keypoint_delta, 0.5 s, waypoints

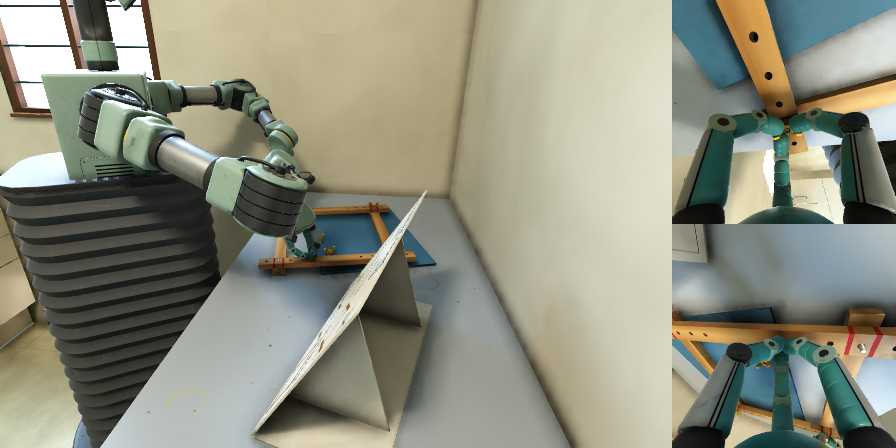R -59 456 838, 28 95 13, -83 17 53, 0, tips 0 -6 146, 2 4 145, -8 0 146. L -161 471 1173, 0 100 0, 30 0 -96, 9, tips 0 15 131, 8 -5 130, -10 -10 131. Base. Camera 500, 1 41 91, 100 -1 0

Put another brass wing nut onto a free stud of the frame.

R528468513490513446398510501t500472501i531516502m478517501 L501500500497500509500500491t500496497i498497500m511508491 B500500500
